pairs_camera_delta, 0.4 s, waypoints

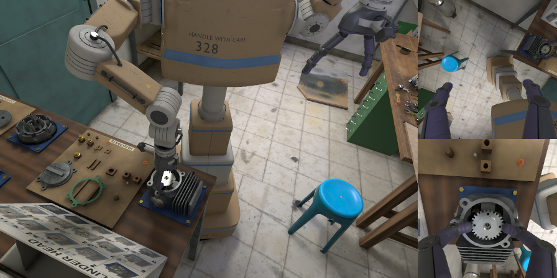R -139 127 819, -11 66 74, 35 -68 65, 49, tips 0 -33 133, 0 32 134. L 307 -167 604, -10 66 74, -99 0 -13, 126, tips 0 75 146, 0 -74 147. Base. Camera 790, 10 -66 -74

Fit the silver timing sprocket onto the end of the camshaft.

R: position x=+0 y=-2 z=-1 grip=+3 thumb thumb_x=+0 thumb_y=-1 thumb_z=+2 index index_x=+0 index_y=+2 index_z=+3 | L: position x=+0 y=+0 z=+0 rotation rx=+0.1 ry=+0.0 rz=+0.0
